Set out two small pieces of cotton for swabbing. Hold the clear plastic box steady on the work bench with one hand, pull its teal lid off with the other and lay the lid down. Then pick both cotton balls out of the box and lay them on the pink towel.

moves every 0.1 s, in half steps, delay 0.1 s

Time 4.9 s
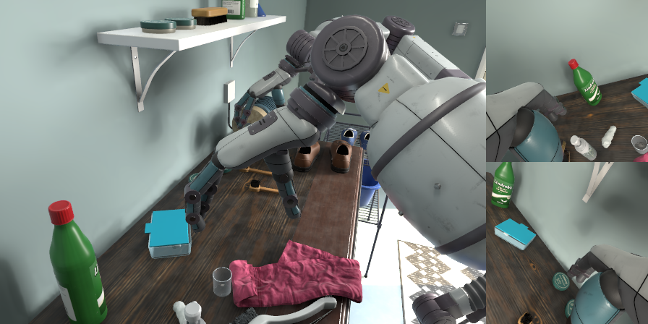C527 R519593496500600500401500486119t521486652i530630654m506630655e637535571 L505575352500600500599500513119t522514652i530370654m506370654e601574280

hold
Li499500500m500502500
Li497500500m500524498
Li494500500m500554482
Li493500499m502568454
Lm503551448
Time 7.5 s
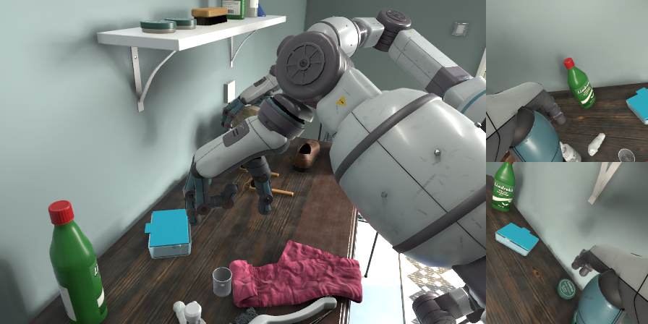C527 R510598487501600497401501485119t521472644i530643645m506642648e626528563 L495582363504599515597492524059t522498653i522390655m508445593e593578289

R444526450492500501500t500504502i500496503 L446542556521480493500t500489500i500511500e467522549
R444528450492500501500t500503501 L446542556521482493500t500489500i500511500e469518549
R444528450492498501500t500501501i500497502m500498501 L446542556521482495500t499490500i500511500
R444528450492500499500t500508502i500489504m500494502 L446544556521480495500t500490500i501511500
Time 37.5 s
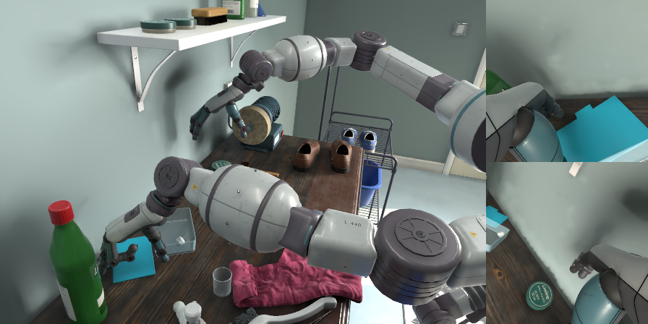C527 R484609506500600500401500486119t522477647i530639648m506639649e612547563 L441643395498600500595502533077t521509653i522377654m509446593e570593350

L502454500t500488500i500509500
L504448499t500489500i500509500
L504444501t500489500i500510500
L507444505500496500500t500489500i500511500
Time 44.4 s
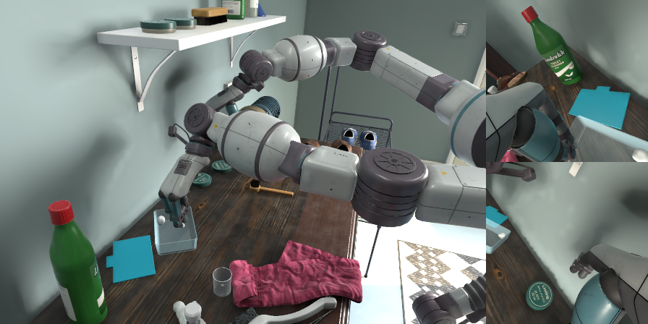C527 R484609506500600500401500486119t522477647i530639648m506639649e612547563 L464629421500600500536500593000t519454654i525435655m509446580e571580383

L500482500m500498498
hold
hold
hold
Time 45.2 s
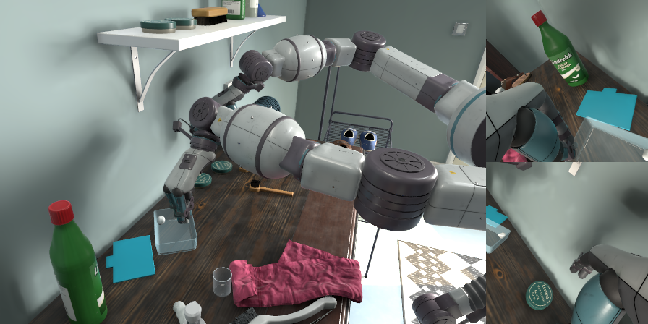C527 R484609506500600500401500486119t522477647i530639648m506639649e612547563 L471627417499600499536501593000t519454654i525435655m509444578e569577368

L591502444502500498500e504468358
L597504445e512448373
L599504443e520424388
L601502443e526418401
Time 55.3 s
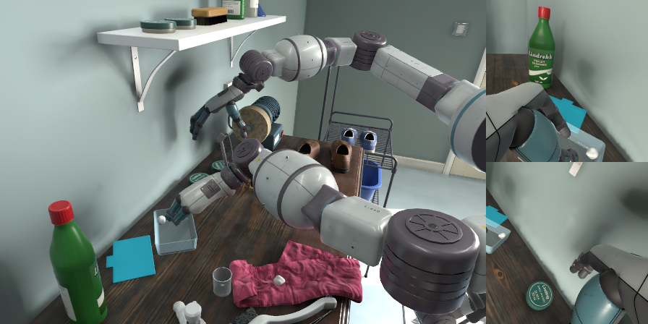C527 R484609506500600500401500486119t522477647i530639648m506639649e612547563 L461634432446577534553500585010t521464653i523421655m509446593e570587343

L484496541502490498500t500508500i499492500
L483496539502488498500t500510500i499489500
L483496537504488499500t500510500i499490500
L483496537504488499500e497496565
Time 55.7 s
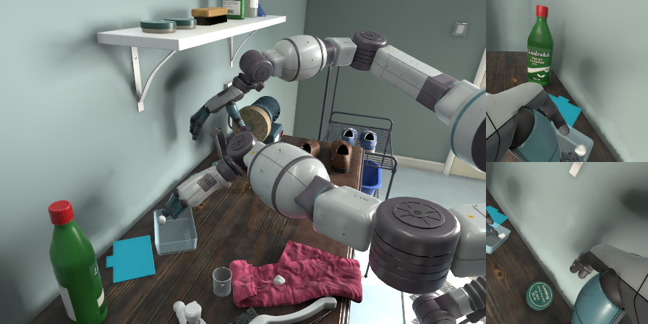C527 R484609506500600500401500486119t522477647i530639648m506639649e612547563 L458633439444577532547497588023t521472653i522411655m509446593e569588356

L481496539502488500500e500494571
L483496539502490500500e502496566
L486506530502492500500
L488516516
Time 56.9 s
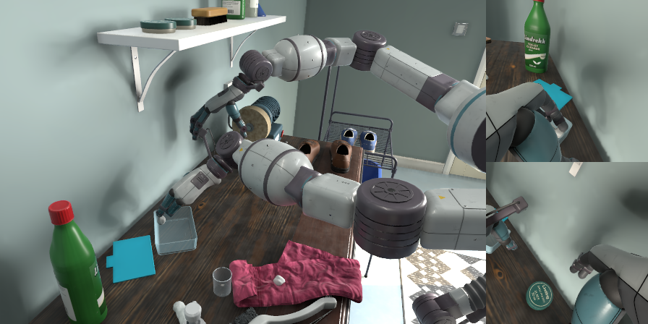C527 R484609506500600500401500486119t522477647i530639648m506639649e612547563 L451641449442576529539495592031t521477653i522407655m509446593e570593374

L502516500
L502516500e500502500
L508512497
L513506494
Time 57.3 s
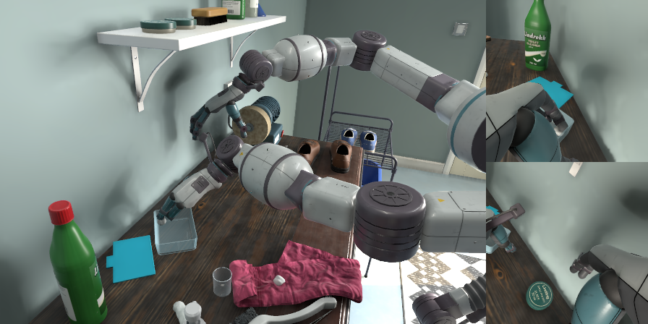C527 R484609506500600500401500486119t522477647i530639648m506639649e612547563 L452644449442576529539495592030t521477653i522407654m509446593e570594373

L515502492i499499500
L515502494
L515502494i499499501
L515500494
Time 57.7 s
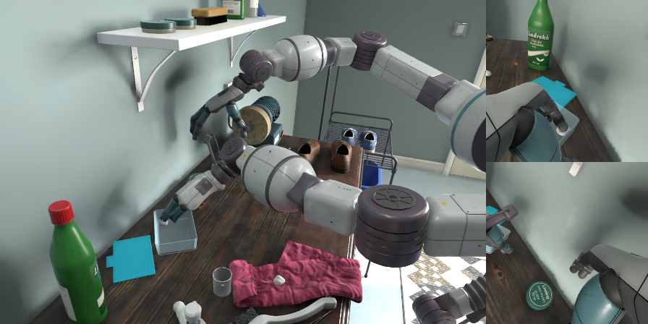C527 R484609506500600500401500486119t522477647i530639648m506639649e612547563 L455644447442576529539495592030t521477653i522408654m509446593e570594369

L511486494
L508470497i499499500
L504456497i499499500e497472490
L503450495500500498500e497466490
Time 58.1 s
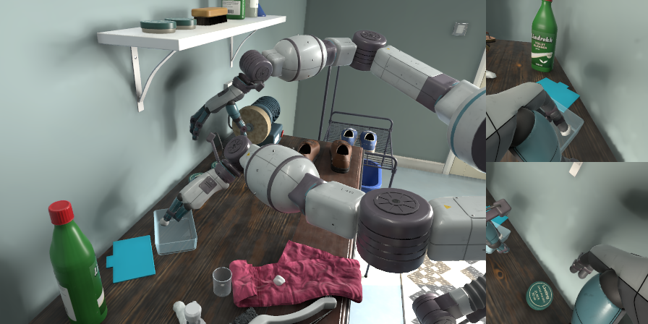C527 R484609506500600500401500486119t522477647i530639648m506639649e612547563 L457639446442576529539495592031t521477653i521406655m509446592e569592366

L507456479493506493500i500501500
L512472460488514486500i500501500
L517484447485520480500
L517490449485520480500
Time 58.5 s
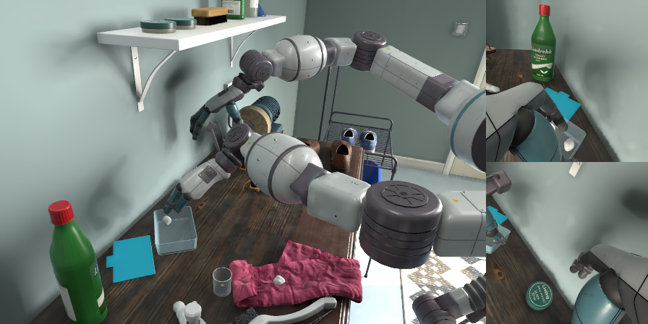C527 R484609506500600500401500486119t522477647i530639648m506639649e612547563 L459633441449581527544498590031t521477653i521407655m509446592e569586358

L514494460488516484500e502478455
L510496474490510489500
L506498485495506495500
hold
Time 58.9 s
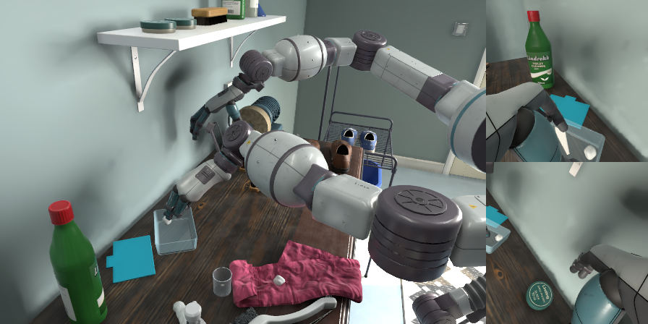C527 R484609506500600500401500486119t522477647i530639648m506639649e612547563 L463632434460588525553500585031t521477653i521407655m509446592e569583351

hold
hold
L496498503496506499500t500498500i500503500
L495498505493514497500t500495500i501507500
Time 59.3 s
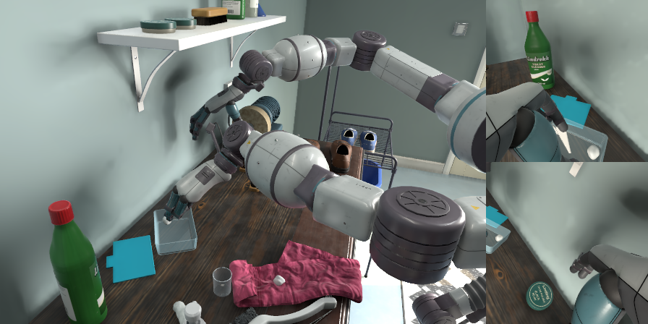C527 R484609506500600500401500486119t522477647i530639648m506639649e612547563 L463632433460588525554500584031t521477653i521407655m509446592e569583351

L491498507490522497500t500491500i501510500
L491498507487528496500t500489500i501507500
L489496510485534496500t500490500i501507500
L487496510485536494500t500496500e501484494
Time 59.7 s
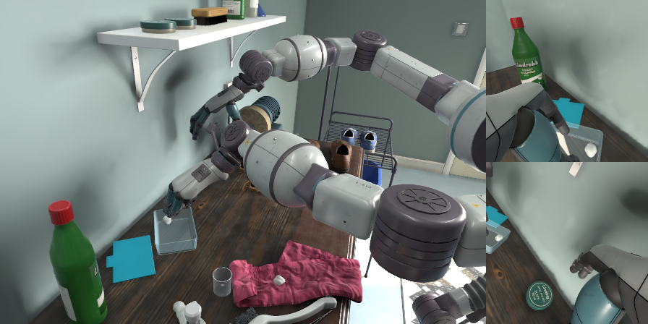C527 R484609506500600500401500486119t522477647i530639648m506639649e612547563 L461632435467591524567505574017t521468653i523416655m509446592e569581351

L488498512485536494500t500501500i500502500e501482496
L488496512485536496500t500497499i500506499m500500499
L490498512485536496500t500499500i500501500m500500501
L487496510485536496500t500498499i500503499m500499500
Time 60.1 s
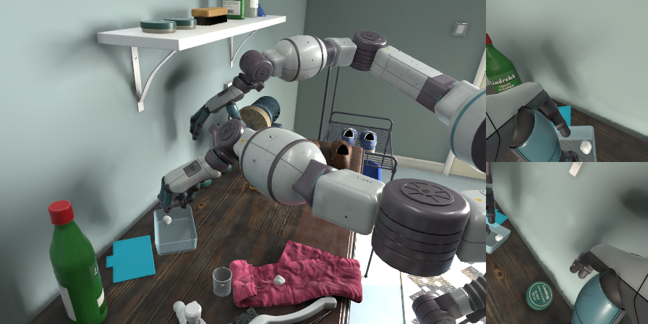C527 R484609506500600500401500486119t522477647i530639648m506639649e612547563 L459631437476595521584509554011t521465653i523421655m509446592e569579351

L489496510487534496500t500500501i500498500m500500501
L489496510487532496500
L493498509489526496500e501490506
L495498507493518497500
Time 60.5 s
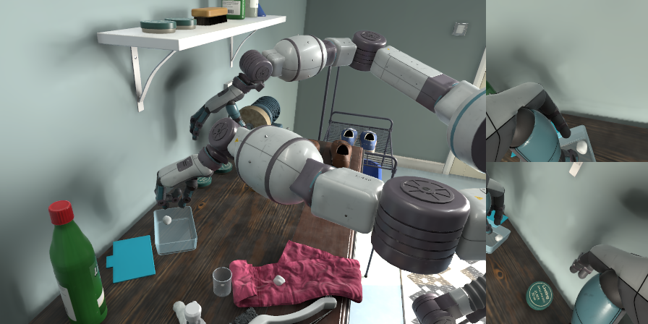C527 R484609506500600500401500486119t522477647i530639648m506639649e612547563 L457631439484597515594511531011t521464654i523421655m509446593e569577352

L496498503t500500499
L498500500500502500500
hold
hold
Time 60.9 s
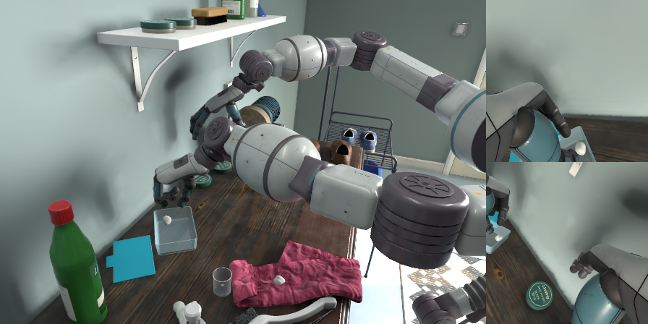C527 R484609506500600500401500486119t522477647i530639648m506639649e612547563 L457630439486598514596510526011t521464653i523420655m509446593e569577352

L498518502
L494534503
L495544505
L493536505
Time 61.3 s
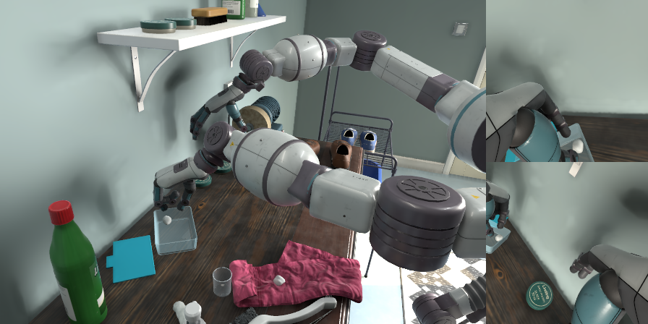C527 R484609506500600500401500486119t522477647i530639648m506639649e612547563 L456636440486598515596510526011t521464653i523420655m509446593e569580354

L495534505
L497532505
L497532505e499510510
L496528503
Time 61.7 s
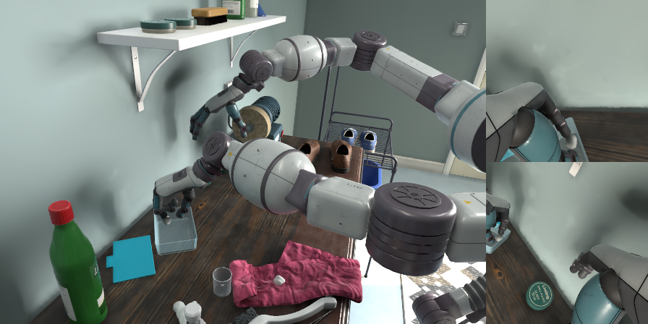C527 R484609506500600500401500486119t522477647i530639648m506639649e612547563 L455643441486598514596510526011t521464653i523420655m509446593e569584356

L496516503
hold
hold
L500502500i500501500
Lt500496499i500505499m500500498
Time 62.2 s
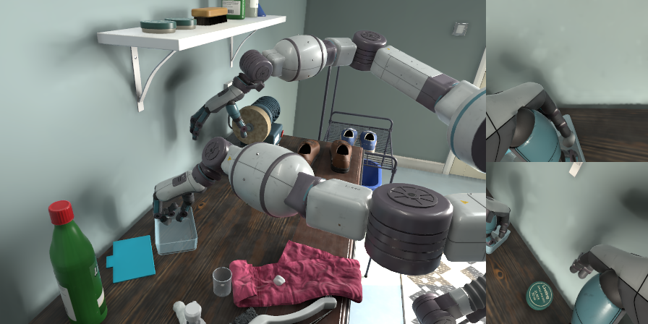C527 R484609506500600500401500486119t522477647i530639648m506639649e612547563 L454645441486598514596510526008t521463652i523422654m509446592e569584357

Lt500500501i500501500m499500500
Lt500497500i500503500
L500500500t500498501i500503501m500500501
Lt500496500
Lt500496500i501505500
Lt500495500i501506500
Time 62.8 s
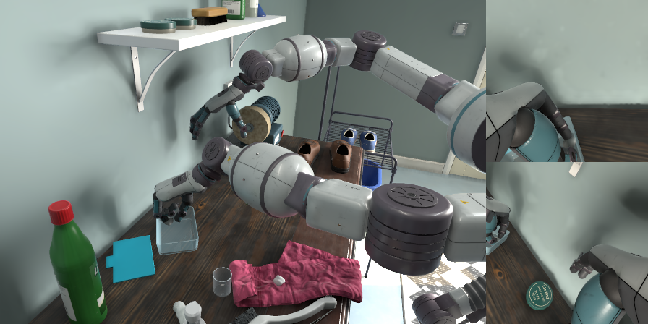C527 R484609506500600500401500486119t522477647i530639648m506639649e612547563 L454644441486598514596510526003t522459653i524425655m509446593e569584357

Lt500496500i501506500
Lt500496500i501506500
Lt500495500i501507500
Lt500495500i501507499
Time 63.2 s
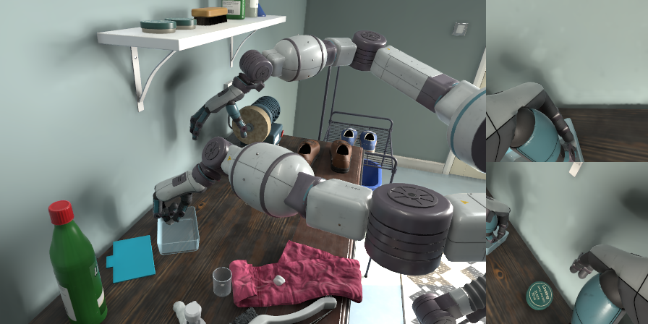C527 R484609506500600500401500486119t522477647i530639648m506639649e612547563 L454644441486598515596510526000t522455654i525431656m509446593e569584357

Lt500495500i501507499
Lt500494500i500504499
Lt500492499i500502499
Lt500493498i500506498
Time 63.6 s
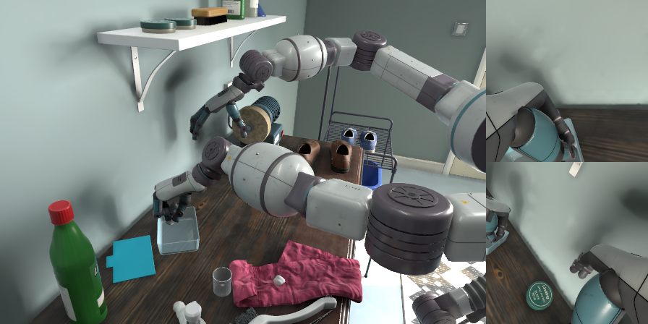C527 R484609506500600500401500486119t522477647i530639648m506639649e612547563 L454644441486598515596510526000t521454655i525434655m509446593e569584357

Lt501489497i502511497m500500498
Lt502484495i503515495m500501496
Lt502481494i503515494
Lm500500496
L498504500m500500496
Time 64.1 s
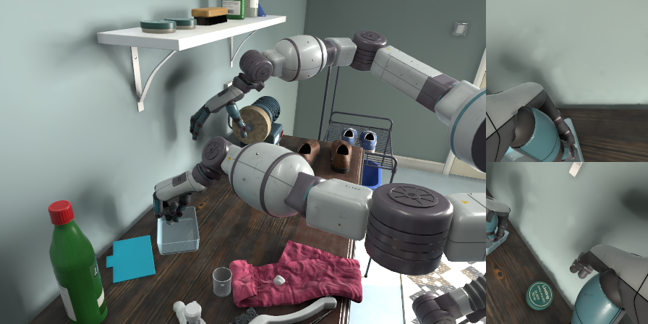C527 R484609506500600500401500486119t522477647i530639648m506639649e612547563 L454644441486598515596510526000t522453654i526435655m509447589e569584357

Lm500500496
L496504499m500500496
L496502499m500500496
Lm500500496
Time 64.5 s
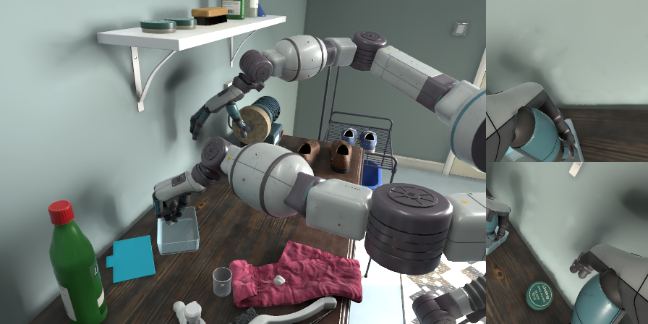C527 R484609506500600500401500486119t522477647i530639648m506639649e612547563 L454644441486598515596510526000t522453654i526435655m509446584e569585357

L496502501m500500496
Lm500499497
L498502500
L502490498m500498499
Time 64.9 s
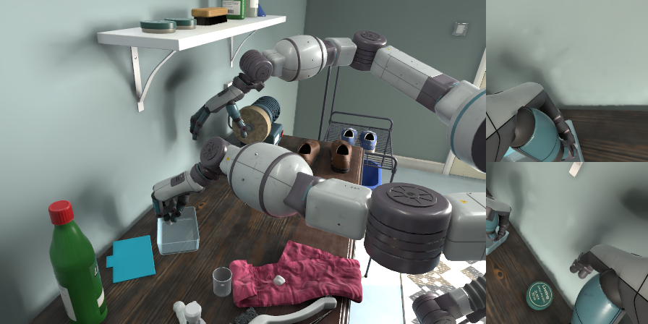C527 R484609506500600500401500486119t522477647i530639648m506639649e612547563 L453644441486598515596510526000t522453654i526435655m509446580e569585357

L503476495
L503460493m500499499
L505452493
L507444493e500466488
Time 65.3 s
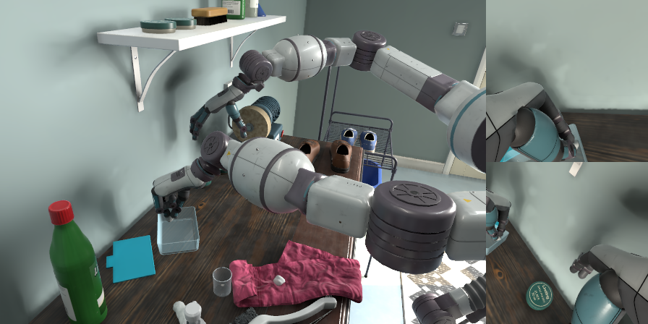C527 R484609506500600500401500486119t522477647i530639648m506639649e612547563 L454637440486598515596510526000t522453654i526435655m509444579e569581355

L507442493e500464488
L505448495e501470492
L503464495e501480494
L500480498
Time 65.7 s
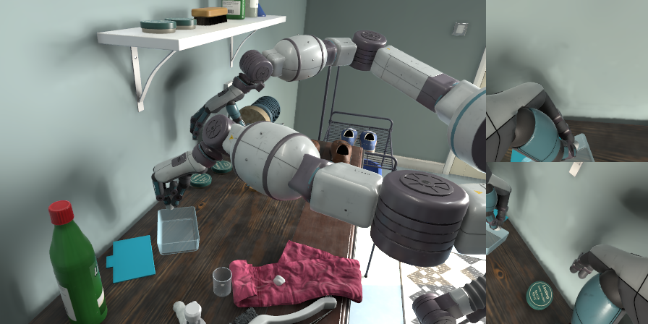C527 R484609506500600500401500486119t522477647i530639648m506639649e612547563 L456627439485598515596510526000t522453654i526435655m509444579e569575353

hold
L500500500
hold
L504500499
L519500489
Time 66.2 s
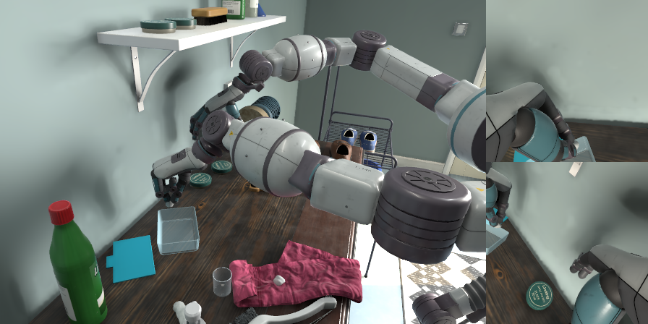C527 R484609506500600500401500486119t522477647i530639648m506639649e612547563 L456626439486598514596510526000t522453654i526435655m509444579e569575352

L537500478498500498500
L563500461
L584500453497502496500e515484407
L597500443497500496500
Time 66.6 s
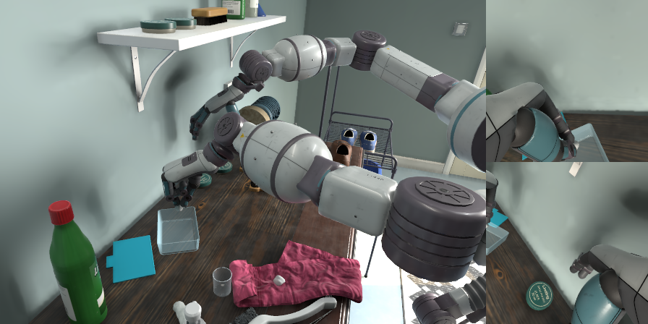C527 R484610506500600500401500486119t522477647i530639648m506639649e612547563 L467627432486598513596510526000t522453654i526434655m509444579e571573338

L601498441497500494500
L601502441497500494500e527488407
L601502441497500494500e530484413
L601502443495500493500e532488416
